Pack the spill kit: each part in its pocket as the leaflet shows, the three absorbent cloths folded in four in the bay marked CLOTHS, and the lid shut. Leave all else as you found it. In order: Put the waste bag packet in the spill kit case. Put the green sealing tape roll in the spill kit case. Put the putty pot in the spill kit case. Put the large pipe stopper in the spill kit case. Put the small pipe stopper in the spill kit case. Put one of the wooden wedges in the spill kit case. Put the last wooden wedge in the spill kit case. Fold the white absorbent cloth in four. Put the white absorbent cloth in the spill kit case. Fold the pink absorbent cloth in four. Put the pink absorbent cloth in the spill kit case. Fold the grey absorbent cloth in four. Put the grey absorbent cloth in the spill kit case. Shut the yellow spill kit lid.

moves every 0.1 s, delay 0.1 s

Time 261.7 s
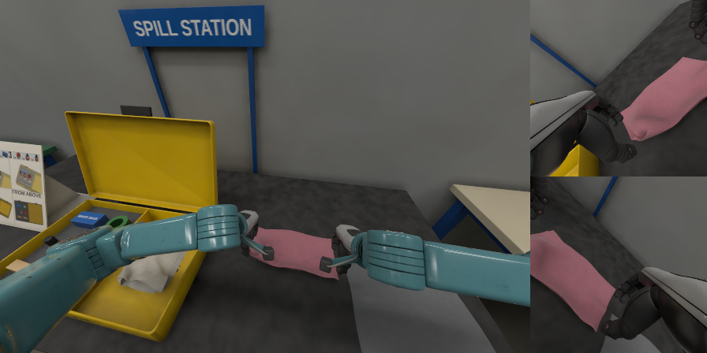C537 R547609309500600500518500598047t515516624i521578625m504578625e614562265 L490609320500600500482500402047t515485625i521422625m504422625e415583295

hold
R500500500500499501500t500495500i500505500m500505500 L500501501500501500500t500505500i500494500m500494500
R500500500500498501500t500490500i500510500m500511500 L500501501500503500500t500511500i500489500m500489500
R500500500500495500500t500490500 L500500503500505500500
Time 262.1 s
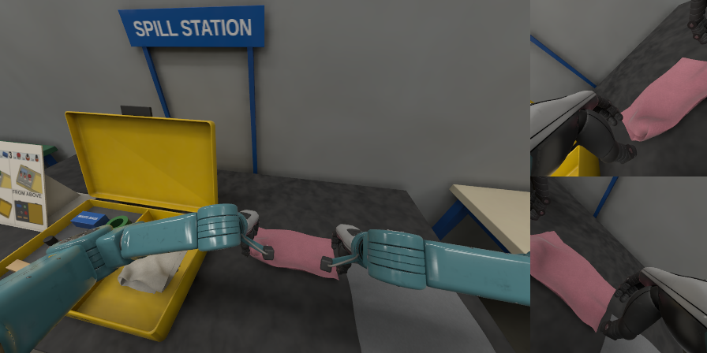C537 R547609309500600500517500599053t515513625i521581625m504581625e614562265 L490609320500600500480500402053t515487625i521419625m504419625e414582295

R500500500500492500500 L501499505501508500500t500506500
R500500501500489500500i500502500 L501500507501511500500e490492501
R500500501501487500500 L502500507500513500500
R500500501501485500500 L502500508500515500500
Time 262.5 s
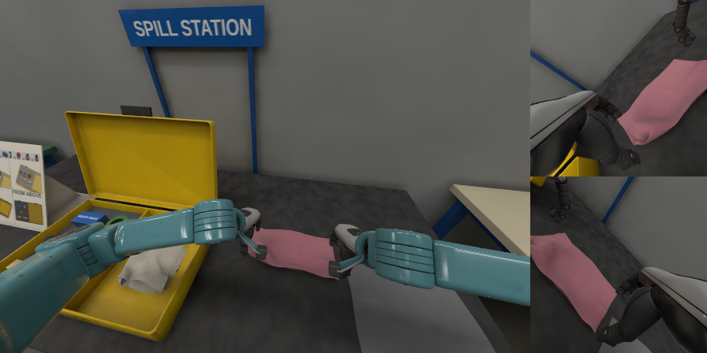C537 R547609309500600500504500600068t515505625i521588625m504589625e616561262 L490609322500600500468500405069t515495625i521412625m504411625e411580295

R501500500500483500500 L502499510500517500500
R501500501500483500500 L501500510500517499500
R500500501500483501500 L501500509500517499500
R500500501500483501500 L502500509500517500500
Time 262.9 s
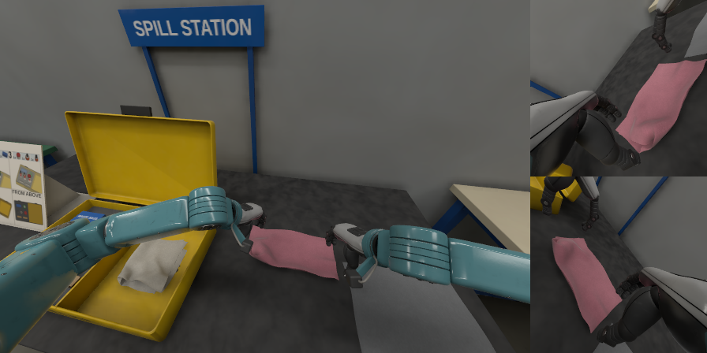C537 R547609310500600501480500598068t515505624i521588625m504589625e620559258 L491609326500600500446500416069t515495625i521411625m504411625e407577295

R500499501500483500500e507490493 L502500510500517500500
R501500501500483500500 L503500510500517500500
R500500501500482500500 L505500509500517499500
R499500501500483500500 L507500508500518500500
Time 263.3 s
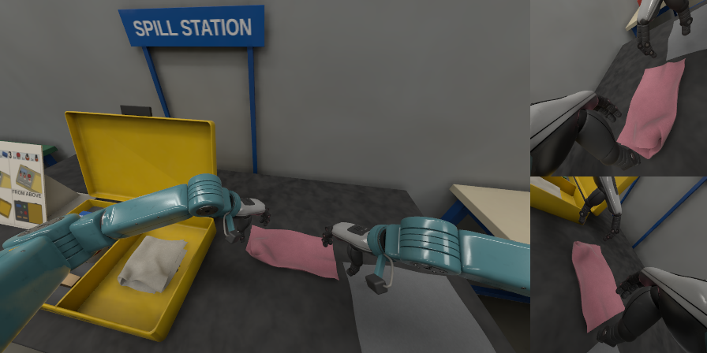C537 R547609310500600500455500589069t515505624i521588625m504589625e623556254 L492609330500600500426500433069t515495625i521411625m504411625e405574295

R497500501500483500500 L510500508500518500500
R494500502500483500500 L512500507500517500500
R492500502500483501500 L513500507500517500500
R489500503500482501500 L514500507500517500500
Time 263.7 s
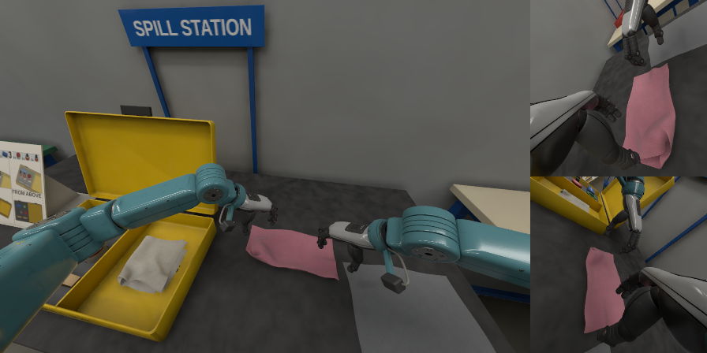C537 R545609311500600501434499575069t515505624i521588625m504589625e624554254 L496609334500600500411500454069t515495625i521411625m504411625e407572298

R487500503500482500500 L515500507500517500500
R486500503500483500500 L515500507500517500500
R486500503500483500500 L514500507500517500500
R487500504500483500500 L514500506500517499500
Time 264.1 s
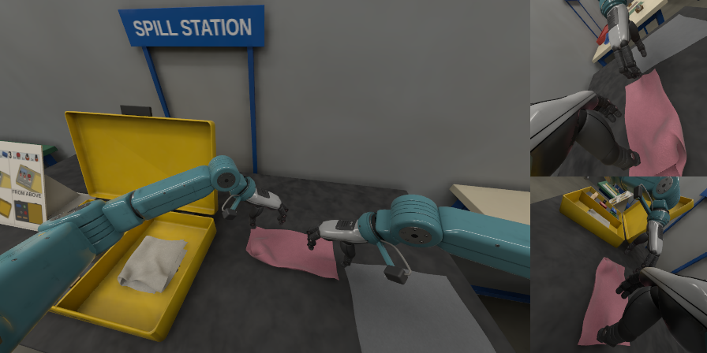C537 R540609312499600500417499556069t515505624i521588625m504589625e621553259 L503609337500600500402500478069t515495625i521411625m504411625e414571302

R487499504500483500500e489497515 L514500505500517499500
R486499503500483500500 L514500504500517500500
R486500503500484500500 L513500503500516500500
R487501502500487500500 L513500501500513500500
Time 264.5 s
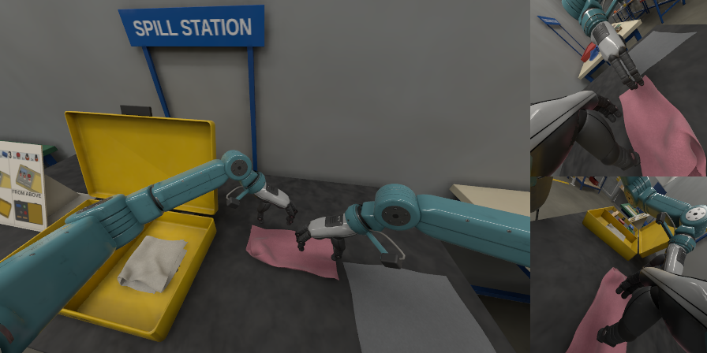C537 R534609313499600500406499533069t515505624i521588625m504589625e616553265 L509609339500600499400500503069t515495625i521411625m504411625e424570305

R487500502500490500500 L513499500501510500500e517494505
R486500503500493500500 L513500498501507501500
R486500503500496500500 L513500498500504500500
R486501502500498500500 L513500498500502500500
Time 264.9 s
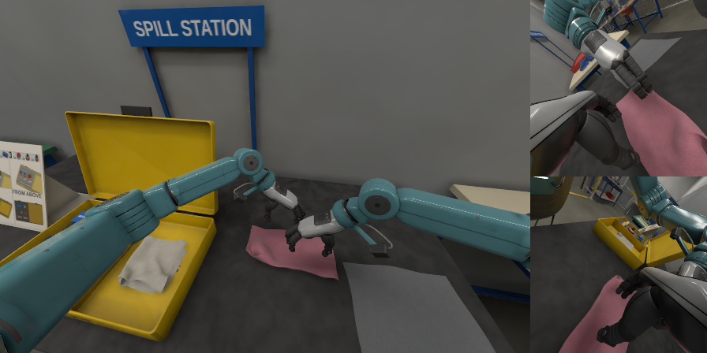C537 R528609315500600500402499520069t515505624i521588625m504589625e611554270 L514609338500600500401500517069t515495625i521411625m504411625e431569307

R486501503 L512501498
R487503503 L512504497
R487507502 L511507498
R489511502 L509511498
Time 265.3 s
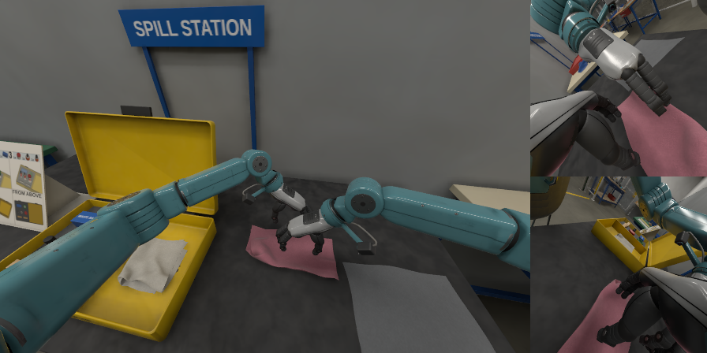C537 R522610316500600500402500519069t515505624i521588625m504589625e606555274 L520610337500600500402500518069t515495625i521411625m504411625e436569308

R492512502 L507513499
R494513501 L505514499
R497514500 L503514499
R499514500 L501514500
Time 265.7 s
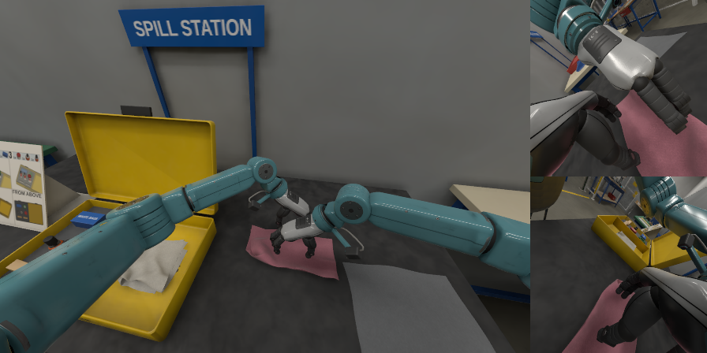C537 R519616316500600500402500519069t515505624i521588625m504589625e603558276 L522616337500600500402500518069t515495625i521411625m504411625e439571307

R500514500e498504501 L500514500
R500514500 L500514500
R500513500 L500514500
R500514500 L500513500
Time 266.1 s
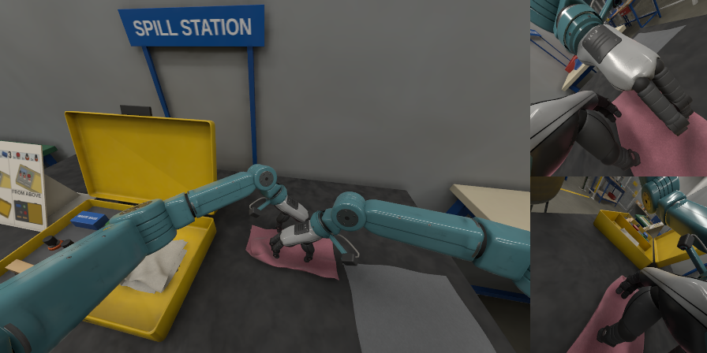C537 R519621316500600500402500519069t515505624i521588625m504589625e602560276 L522622337500600500402500518069t515495625i521411625m504411625e440574306

R500513500 L500512500
R500509500 L500510500
R500505500 L500506500
R500503500 L500503500
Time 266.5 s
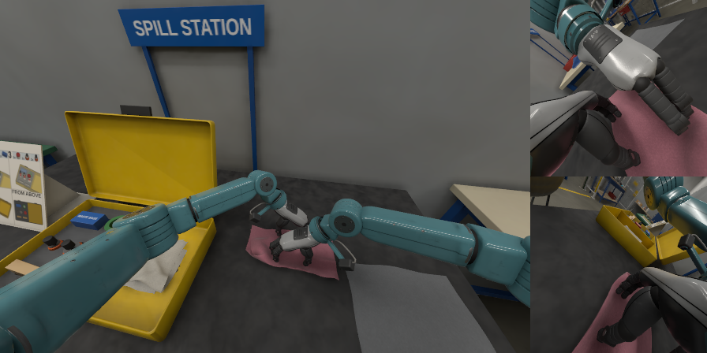C537 R519626316500600500402500519069t515505624i521588625m504589625e601563275 L522626337500600500402500518069t515495625i521411625m504411625e441576304

R500501500
L500500500
hold
R500500500
R500502500 L500501500
R500504500 L500503500
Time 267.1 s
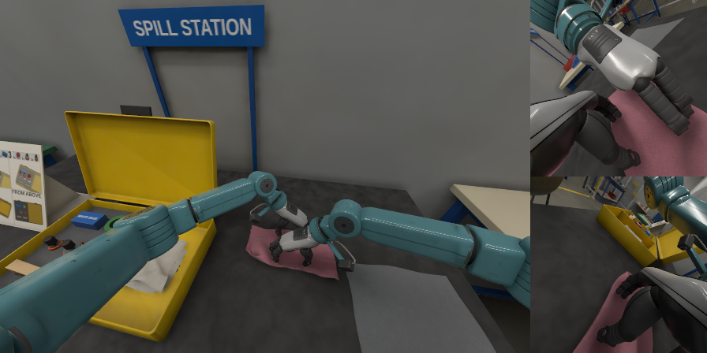C537 R519626316500600500402500519069t515505624i521588625m504589625e601563275 L522627337500600500402500518069t515495625i521411625m504411625e441576304

R500504500 L500505500
R500504500 L500505500
R500504500 L500504500
R500505500 L499505500
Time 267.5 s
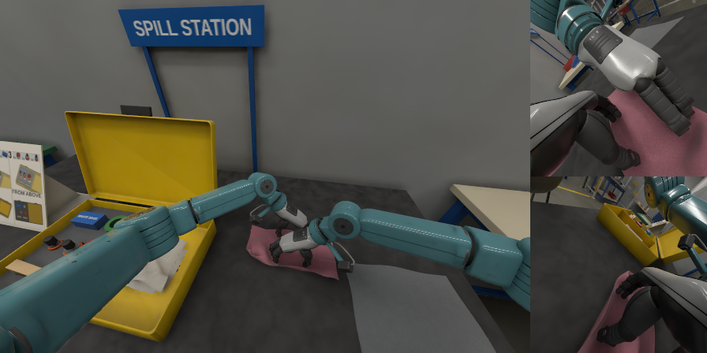C537 R519628316499600500402499519069t515505624i521588625m504589625e601564275 L523628337500600500402500518069t515495625i521411625m504412625e441577304

Rt500501500
hold
Lt500499500
R501504500t500502500 L499505500m500499501
Ri501501500
Rm500501501
Rt500502500 Lt500498500
Rt500503500m499502501 Lm500498501
Rt500505500i500497500m500498501 Lt500497500i500503500m500502501
Rt500506500i500495500m500495500 Lt500495500i500506500m500505500
Rt500506500
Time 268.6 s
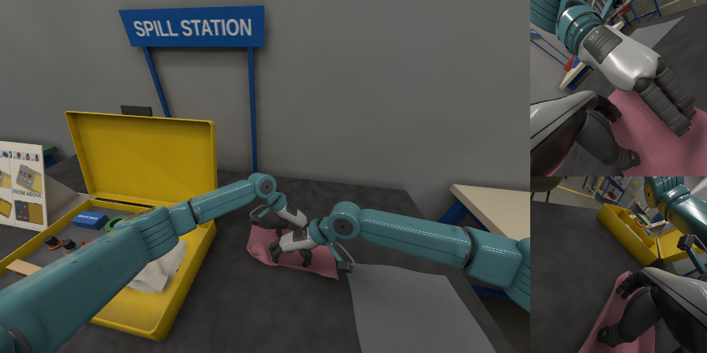C537 R519628317499600501402499519068t515505624i522588625m504588625e601564276 L523628337501600500402501518068t515495624i521412625m504412625e441577304

Rt500506500i500495500m500495500 Lt500495500i500505500m500505500
Ri500495500m500495500 Lt500495500i500505500m500505500
Rt500506500i500495500m500495500 Lt500495500i500505500
Rt500506500i500495500m500495500 Lt500495500i500505500m500505500
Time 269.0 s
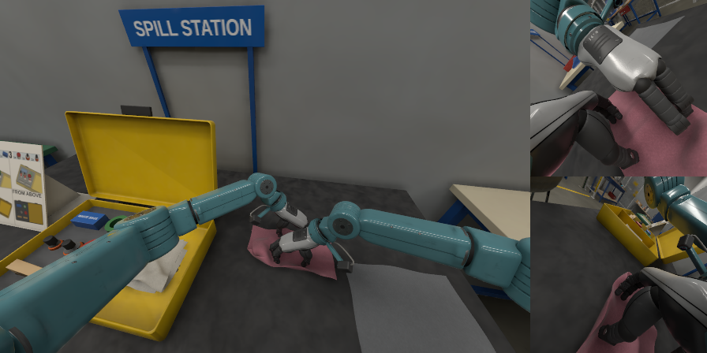C537 R519628317499600501402499519059t515509624i522582625m504584625e601564276 L523628337501600500402501518060t515492624i521418625m504417625e441577304

Ri500495500m500495500 Lt500495500i500505500m500504501
Rt500505500i500495500m500495500 Lt501495500i500505500m500504501
Rt500505500i500495500m500495500 Lt501495500i500505500m500504500
R501505500t500505500i500495500m500495500 Lt500495500i500505500m500505500
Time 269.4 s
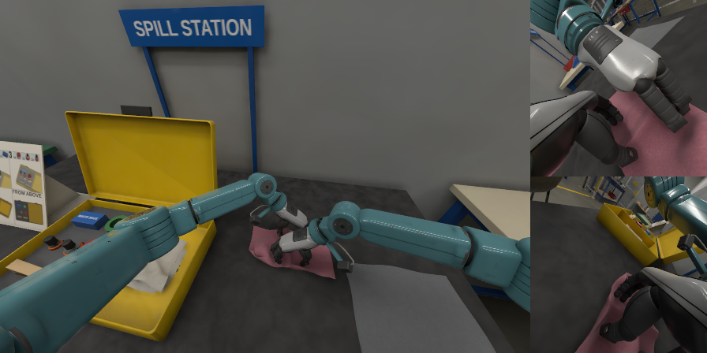C537 R519628317499600501402499519051t515512624i521578625m504578625e601564276 L523628337501600500402501518051t515489624i521423625m504421625e441577304

Rt500505500i500495500m500496500 Lt500495500i500505500m500505500
Rt500505500i500495500m500496500 Lt500495500i500505500m500504500
Rt500505500i500494500m500496500 Lt500495500i500505500m500504500
R501504499t500505500i500494500m500496500 Lt500495500i500505500m500504500
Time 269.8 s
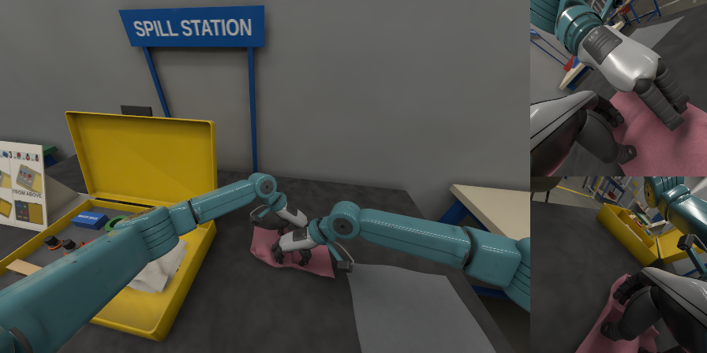C537 R519628317499600501402499519044t515514624i521574626m504573625e601564276 L523628337501600500402501518043t515485624i521428625m504426625e441577304

Rt500505500i500494500m500496500 Lt500495500i500505500m500504501
Rt500505500i500494499m500496500 Lt501495500i500506500m500504501
R501505500t501505500i500494499m500496500 Lt500495500i500506500m500505500
Rt501505500i500494500m500496500 Lt500495500i500506500m500505500
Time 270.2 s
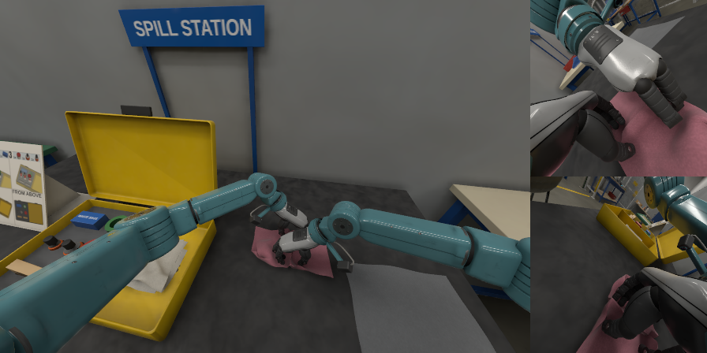C537 R519628317499600501402499519035t515518624i521568626m504568625e601564276 L523628337501600500402501518035t515482624i521433626m504431625e441577304

Rt500505500m500496500 Lt500495500i500507500m500505500
Rt500506500i500496500m500496500 Lt500494500i500507499m500505500
Rt500506500i500494500m500496500 Lt500494500i500508499m500505500
Rt500507500i500494500m500496500 Lt500493500i500508499m500505500
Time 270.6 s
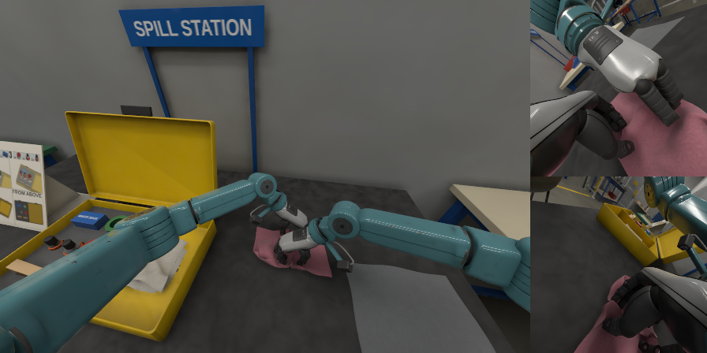C537 R519628317500600501402499519027t515520625i521563626m504563625e601564276 L523628337501600500402501518025t515478625i521439626m504436625e441577304

R501504499t500507500i500493500m500495501 Lt500498500m500505500
Rt500508499i500492499m500495500 L499505500i500507499m500505500
R502505500t501508500i500492499m500494500 Li500507499m500505500
Rt501507500i499497499m500494500 Lt500498499i500507499m500505500
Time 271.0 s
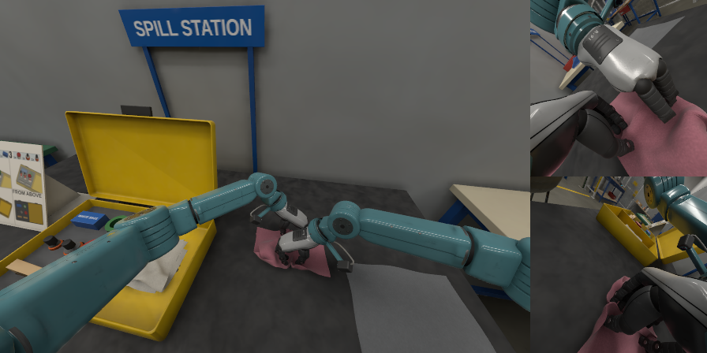C537 R518628317499600501402499519017t514526625i522558626m504558626e601564276 L523628337500600500402500518019t515477625i521444626m504442626e441577304

Rt500507500m500494500 Li500507498m500506499
Rt500503499m500494499 L498505501i500507498m500506499
Lm500506500
Rt501517495i500491497m500495497 L498505501i499504499m500505500
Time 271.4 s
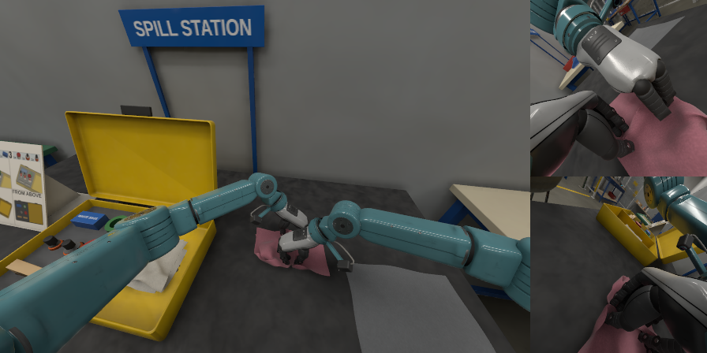C537 R519628317499600501402499519010t515529625i521555626m504552626e601564276 L523628337500600500402500518015t515478625i522450625m504447625e441577304

R501505499t503529490i499484493m500492495 Lt500488498i498504498m500502498
Rt504536485i498479490m501489494 Lt501475494i498512495m500505496
Rt505531486 Lt502465488i497519490m500509494
R501505498 Lt502466487i497521489
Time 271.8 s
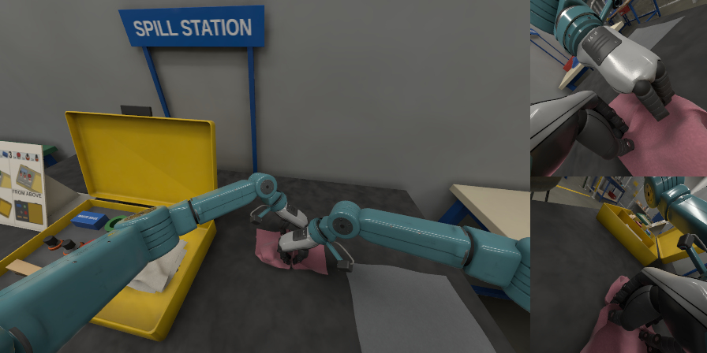C537 R519628317499600501402499519000t514536624i521551624m504551625e601564276 L523628337500600500402500518008t516474624i521451625m504451624e441577304

Rt504530486 Li496520489m501507497
R501506497m499488494 Lt502470488i496520489
Li497521489m502507497
Rt504531486i497481491 Lt502469488m501508497
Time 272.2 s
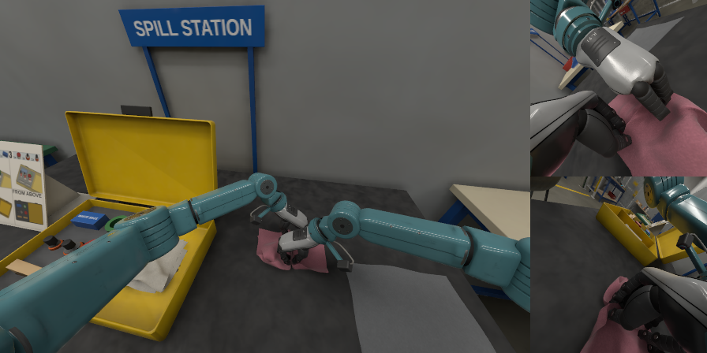C537 R519628317499600501402499519000t514536624i522551625m504551625e601564276 L523628337500600500402500518001t516469623i522452625m504454623e441577304

Rt505531486
Ri497480490m504488494 Li497522488
Rt506532486 Lm498508496
Ri498480490m502487494
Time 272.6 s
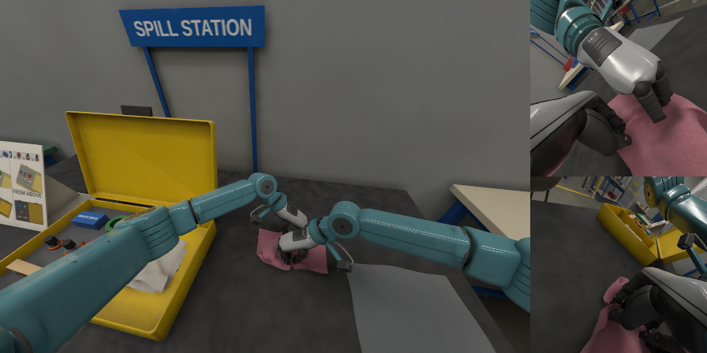C537 R519628317499600501402499519000t514536624i521551625m503551625e601564276 L523628337500600500402500518000t516468624i521452625m507455624e441577304

Lt503468487m499509495
L499504502
R502505498
Ri497479490
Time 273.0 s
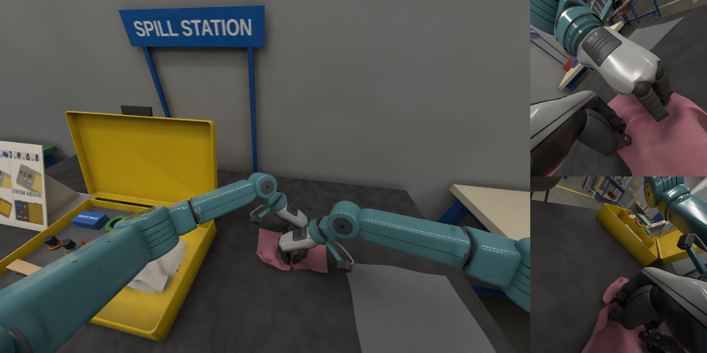C537 R518628317499600501402499519000t513536624i521551625m503551626e601564276 L523628337500600500402500518000t516468624i521452625m504455624e441577304

R502506498m502487493
hold
Rt506533485 L499505502
Rm500486493
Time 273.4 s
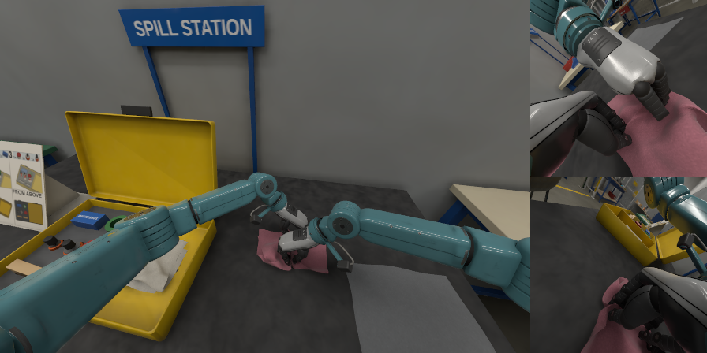C537 R519628317499600501402499519000t514535624i522550625m505551626e601564276 L523628337500600500402500518000t516468624i521452625m505455624e441577304

hold
hold
hold
L499504502
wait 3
R501505497
R501506497 L499505502
hold
Rm498487493
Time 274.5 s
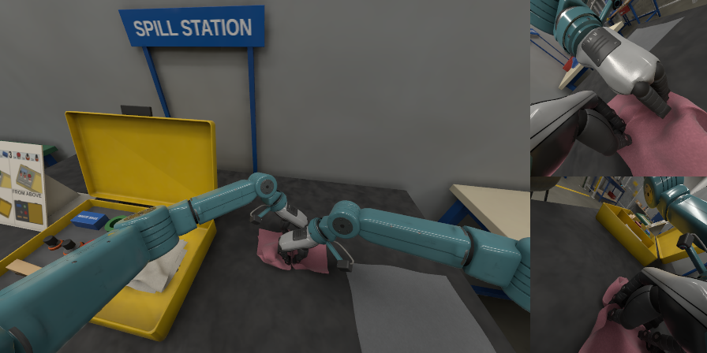C537 R519628317499600501402499519000t514535624i522550625m507551626e601564276 L523628337500600500402500518000t516468624i521452625m505455624e441577304

hold
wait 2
R502504498 L499503502
R502501498 L499500501
R501496498 L499495502
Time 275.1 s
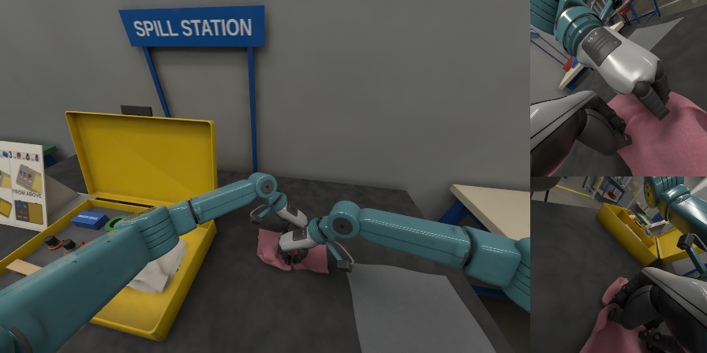C537 R519628317499600501402499519000t514535624i522550625m505551626e601564276 L523628337500600500402500518000t516468624i521452625m505455624e441577304

R501490498 L499489502
R500484498 L500483501
R500482499 L500481501m500510494
R500481499499499499500 L500480502
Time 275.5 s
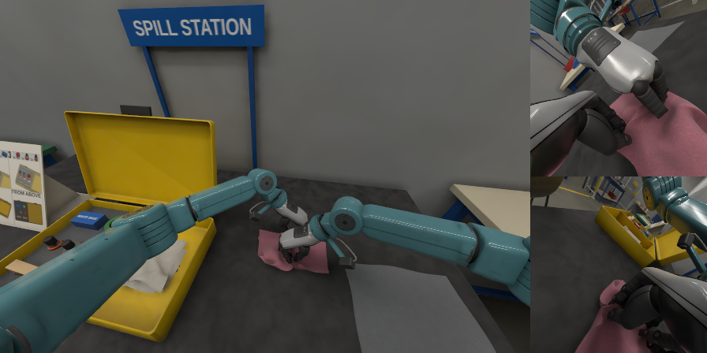C537 R519623317500600501402499519000t514535624i522549625m505551626e602562275 L522623336500600500402500518000t516468624i521452625m505454624e440575305

R499481499 L500480502
R499481499499500500500 L500479501
R500481499m500486493 L499480501
R500480499 L499480502
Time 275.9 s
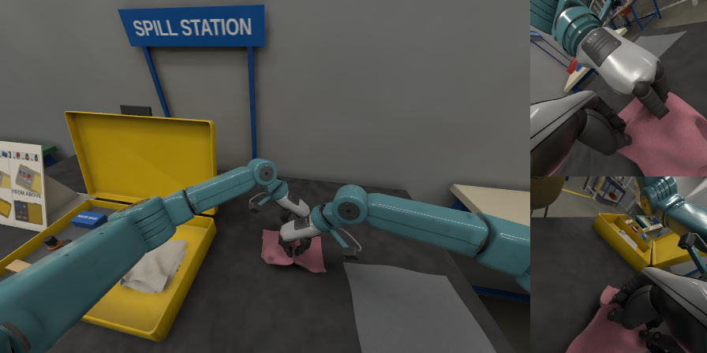C537 R519615317500600500402500518000t514535624i522549625m505551626e602558276 L523615336500600500402500518000t516468624i521452625m506454624e439572306

R500480499e501487502 L500480501
R500481499t505534484e501486502 L500480500
R501482497 L500480499
R501482495499500499500 L501480497
